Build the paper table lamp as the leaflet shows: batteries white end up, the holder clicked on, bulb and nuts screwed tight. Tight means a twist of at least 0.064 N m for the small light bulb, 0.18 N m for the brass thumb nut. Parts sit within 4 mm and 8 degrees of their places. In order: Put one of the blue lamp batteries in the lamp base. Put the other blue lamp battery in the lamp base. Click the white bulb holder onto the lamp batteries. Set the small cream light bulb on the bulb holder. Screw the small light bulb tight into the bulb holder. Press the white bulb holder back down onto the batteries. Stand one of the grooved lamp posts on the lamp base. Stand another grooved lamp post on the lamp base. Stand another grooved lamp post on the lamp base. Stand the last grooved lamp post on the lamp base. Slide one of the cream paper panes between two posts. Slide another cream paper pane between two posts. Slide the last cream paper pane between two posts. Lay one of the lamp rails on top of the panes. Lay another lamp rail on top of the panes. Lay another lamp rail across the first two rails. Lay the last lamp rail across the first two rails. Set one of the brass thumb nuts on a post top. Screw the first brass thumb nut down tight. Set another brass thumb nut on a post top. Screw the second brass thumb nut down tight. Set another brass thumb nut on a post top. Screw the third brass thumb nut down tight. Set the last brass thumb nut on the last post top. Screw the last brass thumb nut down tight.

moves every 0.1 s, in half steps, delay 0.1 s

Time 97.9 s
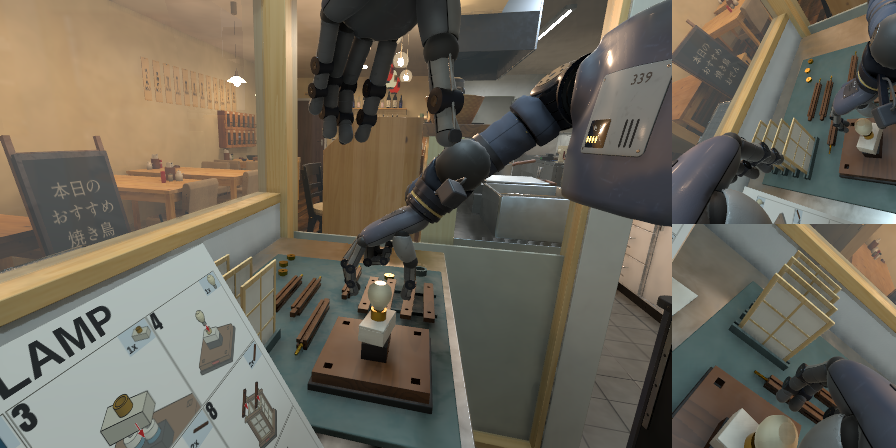C514 R514557376500600500403500524064t515507625i524586625m507586625r490541564l478539557e548532447 L507498320500600500546500411096t515512623i521394624m504394625r487393622l472396602e558495249

R500534500r500499501
R501542502r500499501e510508507
R501542502500502500500r500499501
R500538500
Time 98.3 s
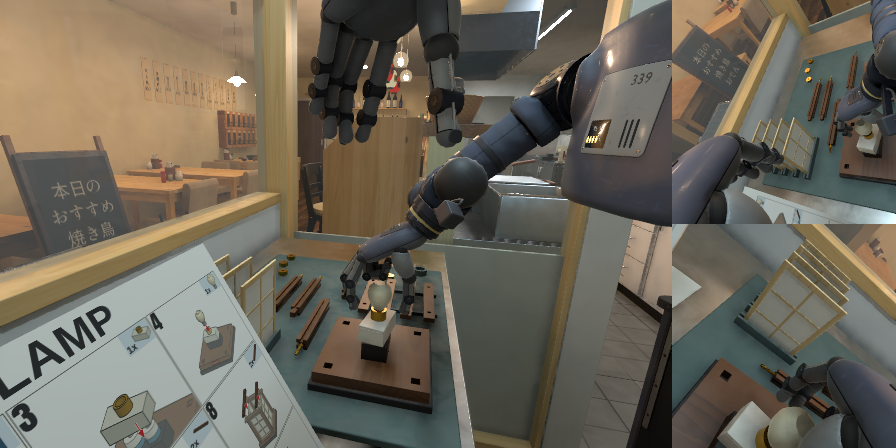C514 R514565376500600500403500524064t515507625i524586625m507586625r490540565l479539559e550534448 L507498320500600500546500411096t515512623i521394624m504394625r487393622l472396602e558495249

R500534500
R500522500
R500508500
hold
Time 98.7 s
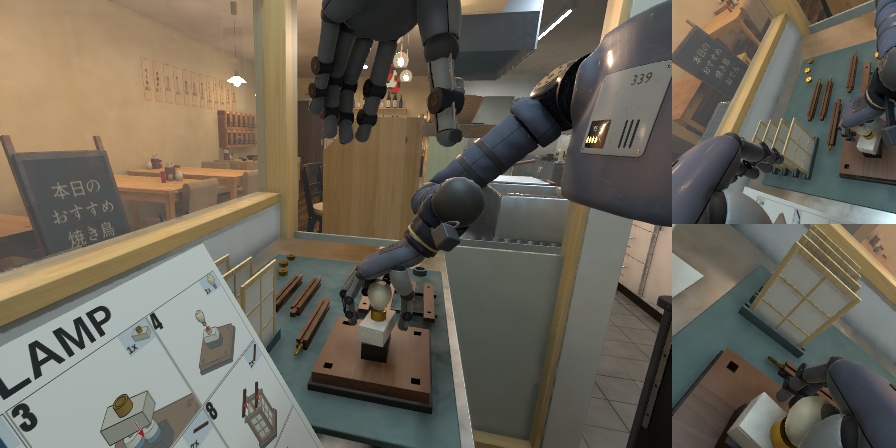C514 R514571376500600500403500525064t515507625i524586625m507586625r490540566l479539559e552536449 L507498320500600500546500411096t515512623i521394624m504394625r487393622l472396602e558495249

hold
Rt500504500i500495500m500495500
hold
Rt500504500i500495500m500495500
Rt500504500i500495500m500495500
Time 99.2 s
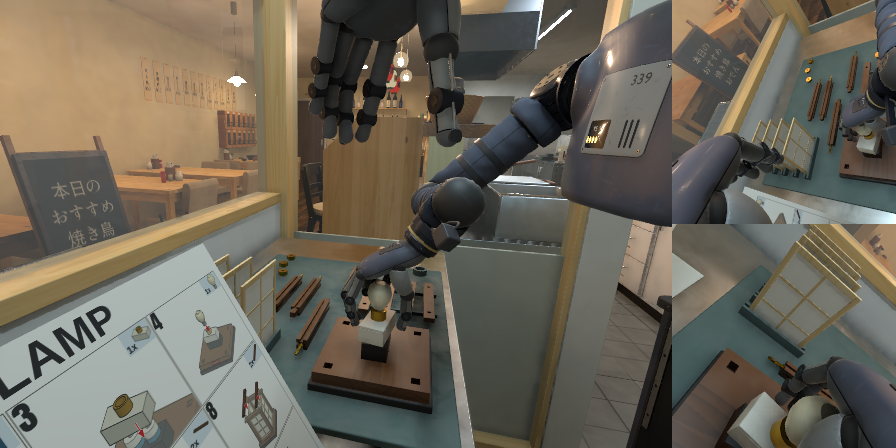C514 R514571376500600500403500525056t515510625i524582625m507582625r490540566l479539559e552536449 L507498320500600500546500411096t515512623i521394624m504394625r487393622l472396602e558495249

Rt500504500i500495500m500495500
Rt500504500i500495500m500495500
Rt500504500i500495500m500495500
Rt500504500i500495500m500495500
